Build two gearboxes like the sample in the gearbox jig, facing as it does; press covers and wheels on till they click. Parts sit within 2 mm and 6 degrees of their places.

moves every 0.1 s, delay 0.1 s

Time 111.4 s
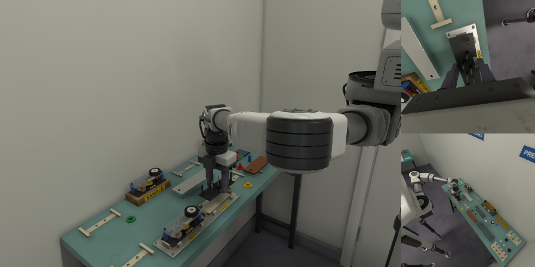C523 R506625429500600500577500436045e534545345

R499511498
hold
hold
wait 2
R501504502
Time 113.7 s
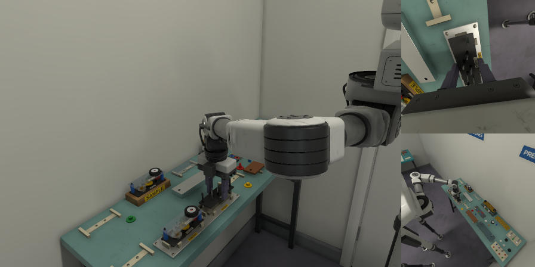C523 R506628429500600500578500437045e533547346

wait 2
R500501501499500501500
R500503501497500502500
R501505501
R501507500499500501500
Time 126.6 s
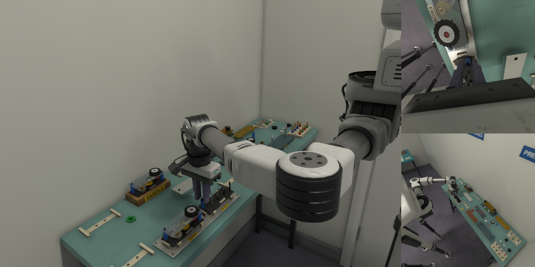C523 R495623420502600502422500563021e537558340

R510473522
R518488540500501500503
R522498551
R523499552500500500500
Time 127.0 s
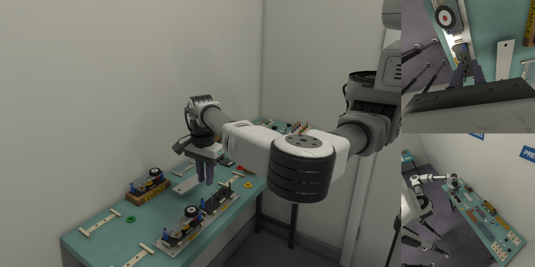C523 R500614431501600501423500563021e530554348

R523500551e472500539
R523500551e473502542
R523500552500500500500
R523500552
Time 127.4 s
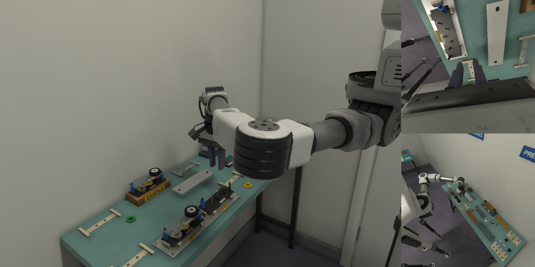C523 R510614453501600501422501563024e519553365

R524500552
R524500551
R523500551
R523500551
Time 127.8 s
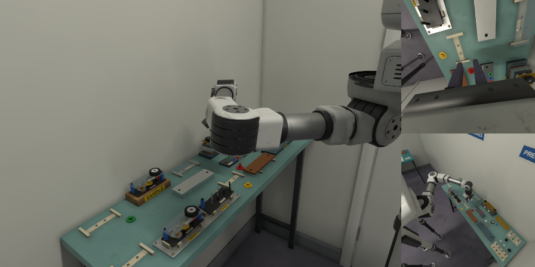C523 R520614475501600500422501563024e511552387

R523500552
R523500552
R523500552
R524500551e503504555
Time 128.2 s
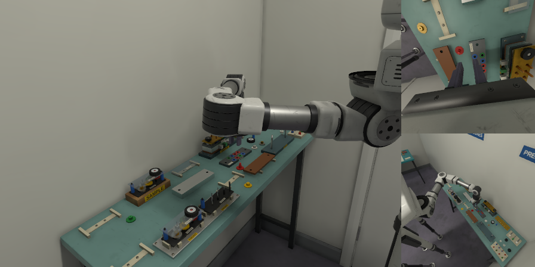C523 R529614496501600500422501563024e509552411

R524500551
R523500551
R523500551500500501500
R523500551
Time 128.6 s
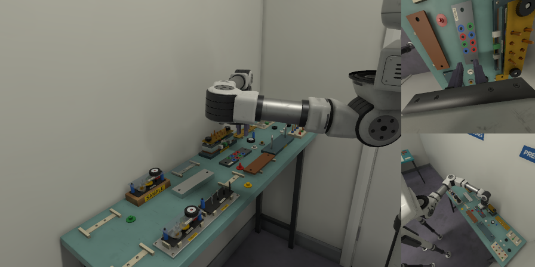C523 R539614518501600500422501563024e513553434

R523501551
R523503551
R523507551
R522512549
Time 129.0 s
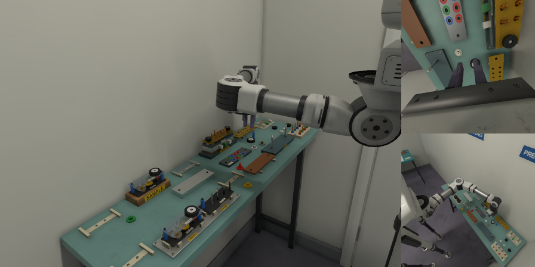C523 R549615539500600500422500563024e524554455

R519520541
R514526532
R507525519
R502519508
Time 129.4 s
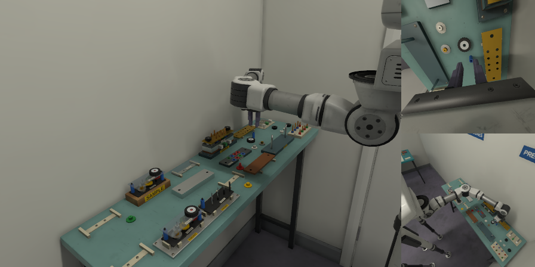C523 R556623555500600500422500563024e534559468

R500510501
R500503500
R500500500500500500500
hold
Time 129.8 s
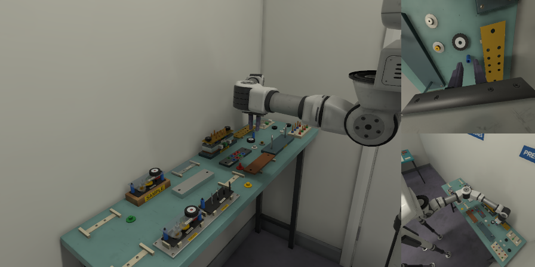C523 R557627556500600500422500563024e534560469

R500501500
R498503500
R497507499
R498510499
R499512500
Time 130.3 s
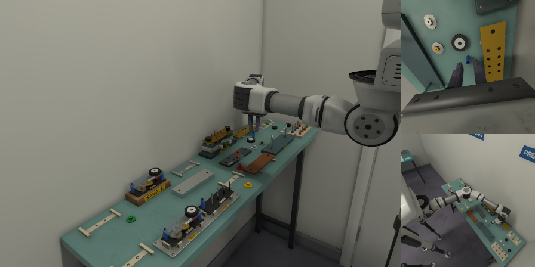C523 R556629556500600500422500563024e534562468

R500512500
R500510500
R500505500
hold
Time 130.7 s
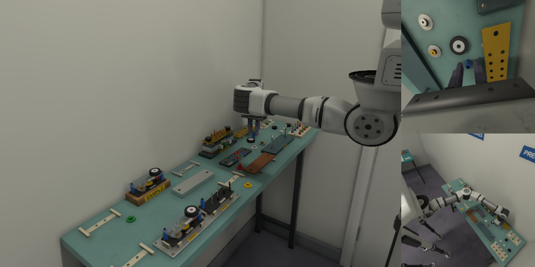C523 R556633556500600500422500563024e534564469

hold
R500500500500500500476
hold
hold
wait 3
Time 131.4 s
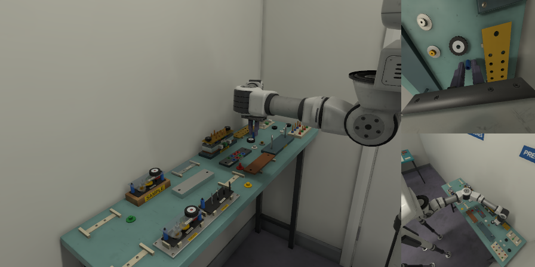C523 R556633556500600500422500563011e534564469

hold
hold
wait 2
R500493500
R500485499
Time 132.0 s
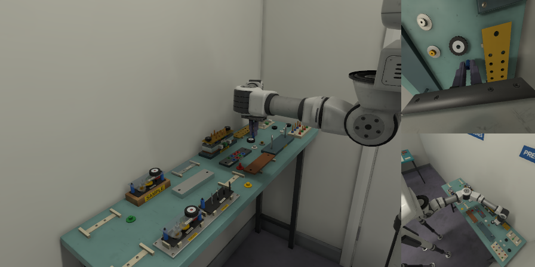C523 R556633556500600500422500563011e534563469

R498475493
R495468486
R491467474
R488470463
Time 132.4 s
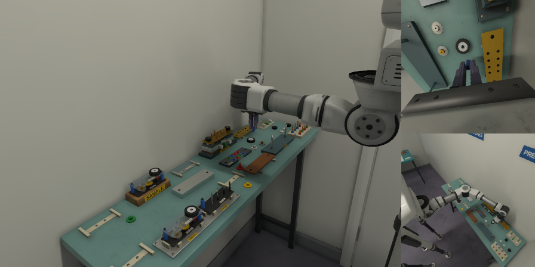C523 R554621550500600500422500563011e529556463

R485477455
R484482452e474492457
R484488450
R483493449
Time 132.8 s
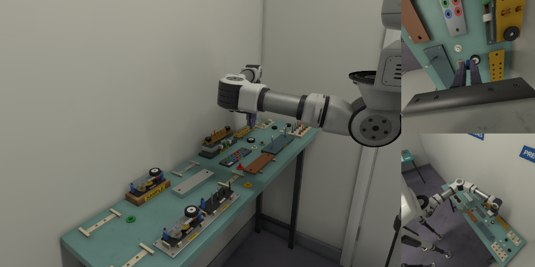C523 R548613531500600500422500563011e518552445

R483495449
R483497449
R483499448
R483500448
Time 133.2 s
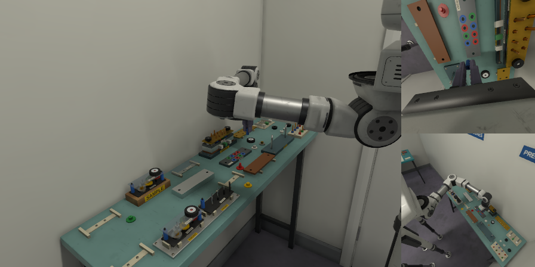C523 R541611509500600500422500563011e511550423

R483500448
R483500449
R483501449
R483501449
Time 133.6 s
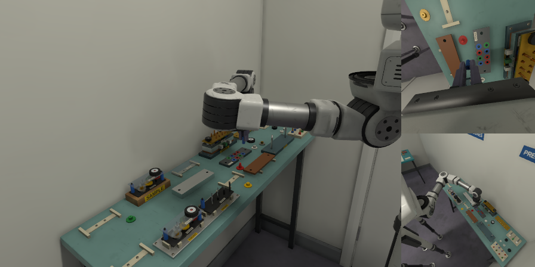C523 R533611488500600500422500563011e510550400

R483500449e507505443
R483500449
R483500449
R483501449
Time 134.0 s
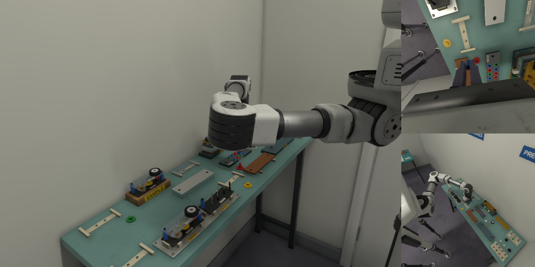C523 R526611466500600500422500563011e514552376

R483500449
R484500450
R485501455
R487502461
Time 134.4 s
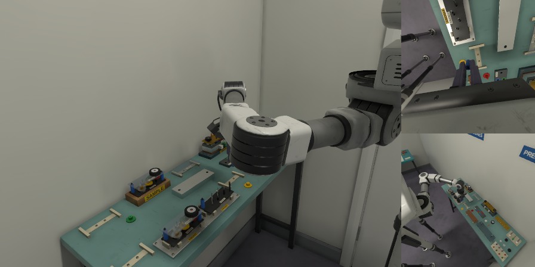C523 R520611446501600501422500563011e525552355

R491505473
R495507484499500501500
R498506493
hold
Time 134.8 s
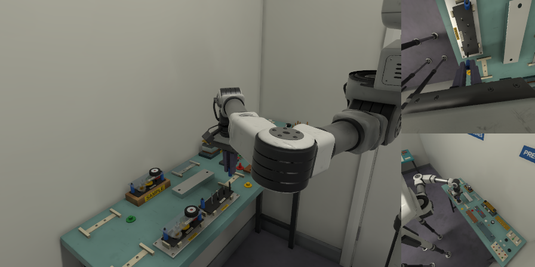C523 R517613438500600500422500563011e530554348

hold
hold
R498507500
R498514499
R498514500
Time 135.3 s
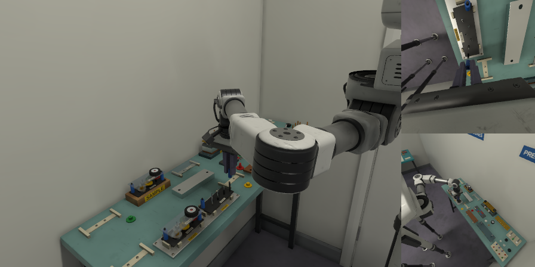C523 R517615438500600500422500563011e530555348

R499509500
R500506500
R500505500
R500507500
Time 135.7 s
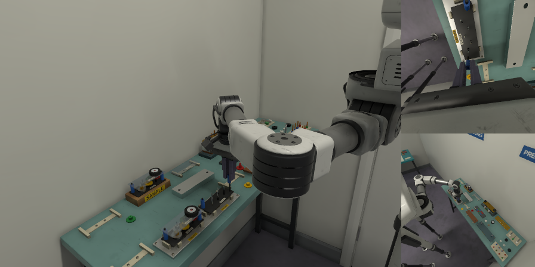C523 R517618438500600500422500563011e530556348

R500508500
hold
hold
R500503500
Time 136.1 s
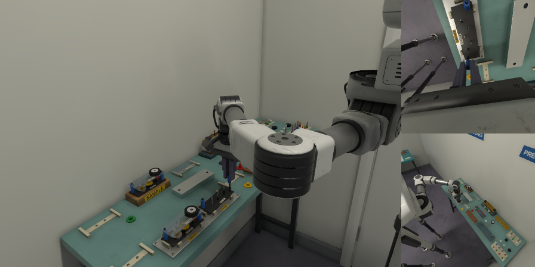C523 R517618438500600500422500563011e530556348

R500499500
R499497499
hold
hold
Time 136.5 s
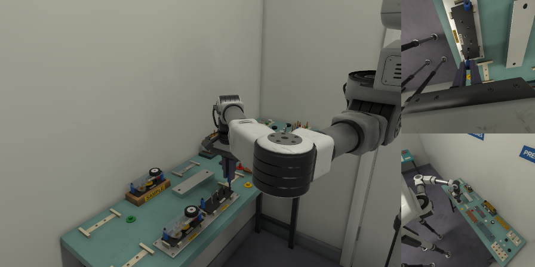C523 R516618437500600500422500563011e530555348

R500501499
R500503499
R500504500
R500504500
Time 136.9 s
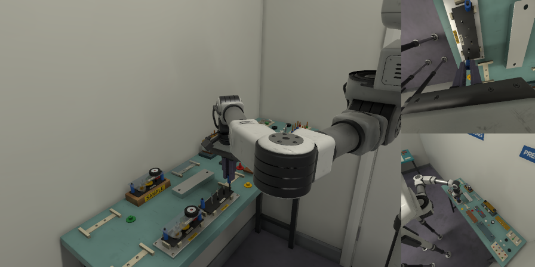C523 R516618437500600500422500563011e530556348

R500505500
R500507500
R500508500
R499509500
hold
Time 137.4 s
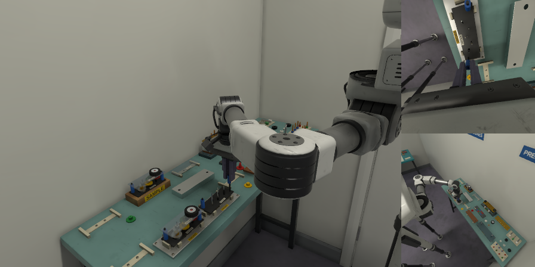C523 R516618437500600500422500563011e530556348

hold
R500505500
R500501500e500504500
R500495500e500502500
R500489500e500495501
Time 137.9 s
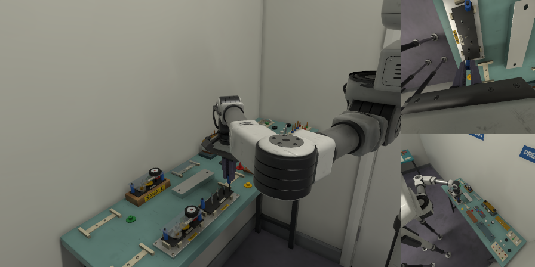C523 R516618437500600500422500563011e530557348

R500487500
R500490500
hold
R500498500
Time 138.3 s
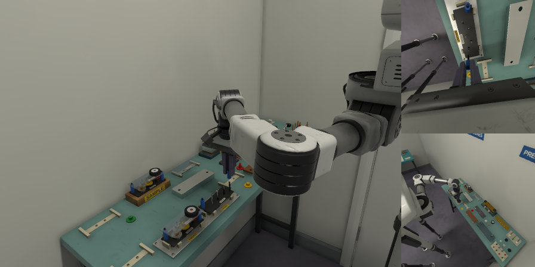C523 R516614437500600500422500563011e530554348

hold
hold
R500508501
R501515502
R501514501
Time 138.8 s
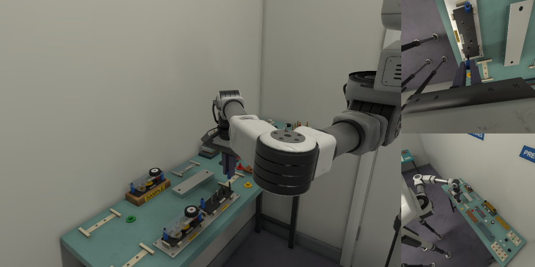C523 R516616437500600500422500563011e530555348

R500509501
R500506500
R500505500
R500505500
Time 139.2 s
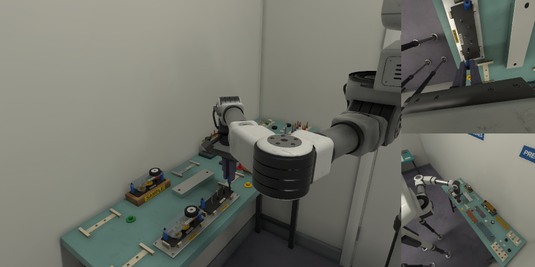C523 R517619438500600500422500563011e530557348

R500504500
hold
hold
hold
R500504500
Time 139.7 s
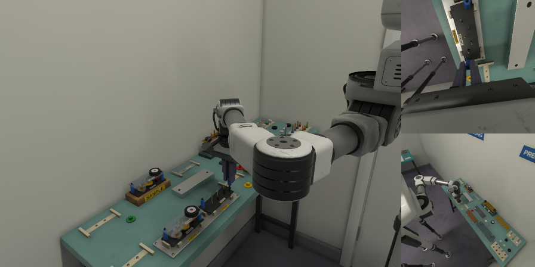C523 R517621438500600500422500563011e530557348

R500508500
R499512500
R499514500
R500514500
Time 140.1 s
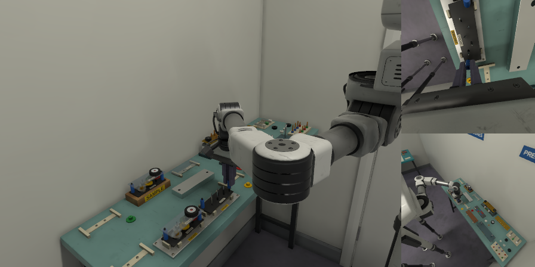C523 R516625438500600500422500563011e529559348

R500511500500500500510
hold
R500503500
hold
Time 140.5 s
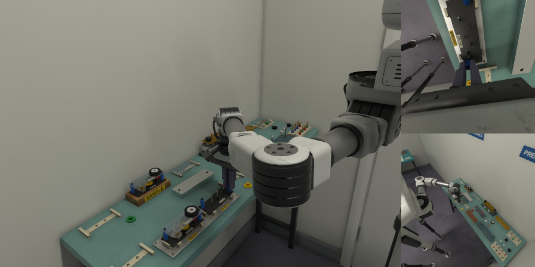C523 R517627438500600500422500563020e529561348

R500501500
hold
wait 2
R500500500500500500479
hold
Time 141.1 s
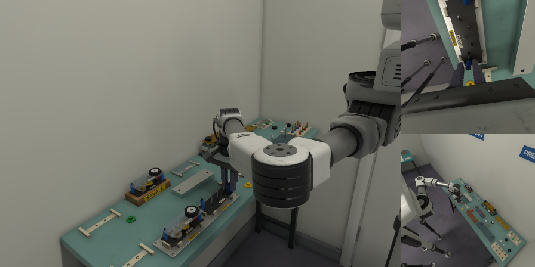C523 R517628438500600500422500563021e529561348

hold
hold
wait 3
R499500499
R499501498
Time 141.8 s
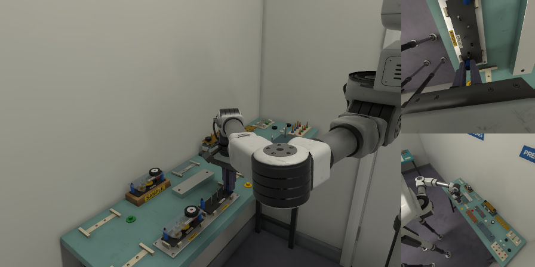C523 R517628438500600500422500563011e529561348

R499501498
R499502499
R499503499
R500503500
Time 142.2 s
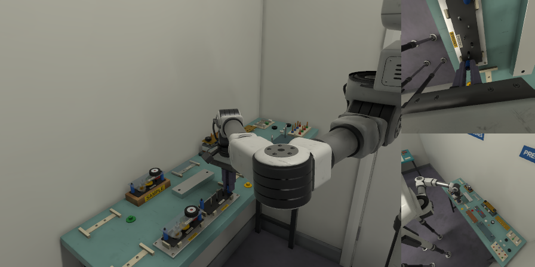C523 R516628437500600500422500563011e530561348

R500503500
R500503500
hold
hold
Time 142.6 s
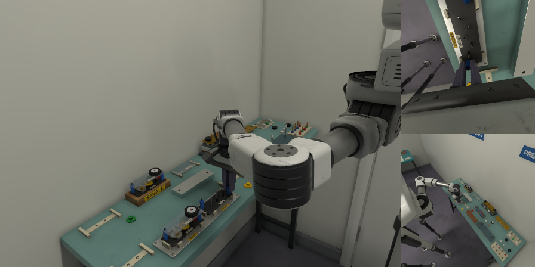C523 R516629437500600500422500563011e530561348

hold
R500501500500500499510
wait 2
R500500500501500500500
hold
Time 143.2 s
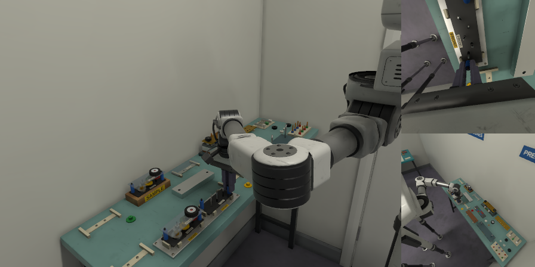C523 R516629437500600499422500563015e530561348

R500500500
hold
hold
R500493500
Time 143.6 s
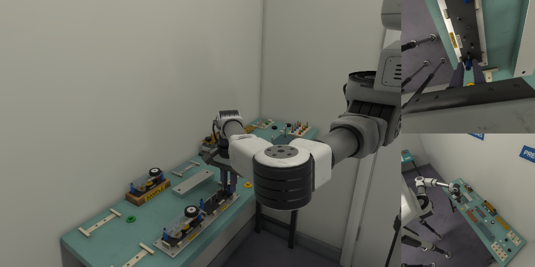C523 R516629437500600500422500563021e530561348

R500485500
R500472500
R502465503e499484503
R510472520500501500500e487490518
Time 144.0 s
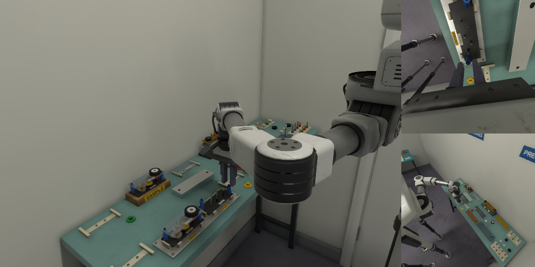C523 R516619437500600500422500563021e530556348

R518487539500502500503
R523497550500503500500
R523500551500503500500
R524500551
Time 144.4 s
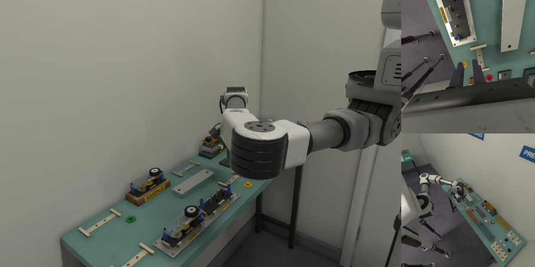C523 R525615455500600500425500566024e519554365

R524500551500502500500
R523500551500503500500
R523500551501503499500
R524500550501502499500
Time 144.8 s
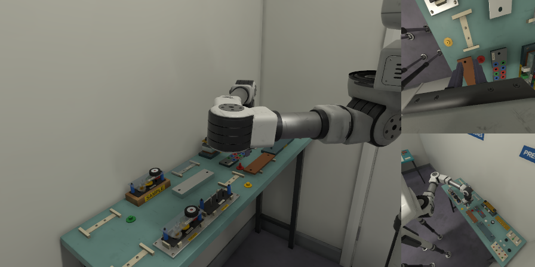C523 R535615477500600499427500568024e510553390

R524500550501502500500
R523500550500503500500
R523500551500503500500e502505559
R524500551501503500500e506504557
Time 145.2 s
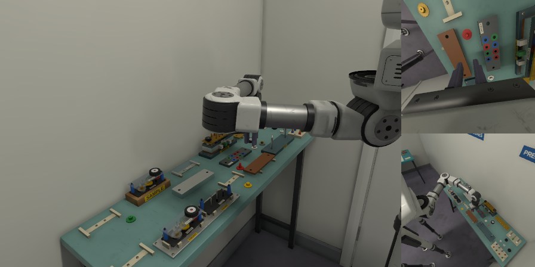C523 R544615498500600499430501571024e509553415

R524501550501502500500e509504554
R523502550501502500500
R523505550500503500500
R523511549500503500500
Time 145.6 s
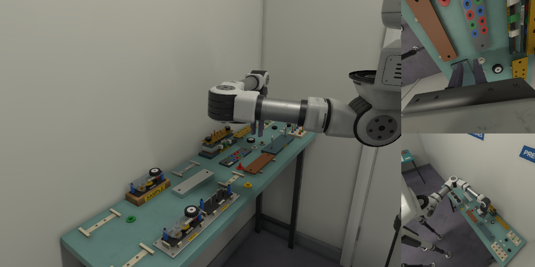C523 R554616519500600499432501573024e515555438

R522516546501502500500
R518523538501502500500
R513528529
R506526516
